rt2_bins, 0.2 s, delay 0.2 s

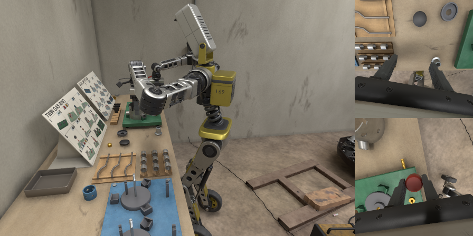R 485 -269 114, 10 -18 -98, -87 -49 0, 35. L 289 311 205, 0 0 -100, 28 -96 0, 71. Base. Camera -228 1124 571, 33 -86 -40, -93 -36 1

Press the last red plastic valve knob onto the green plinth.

0 124 152 120 128 128 128 197 128 128 128 128 128 128 91 128 128 128
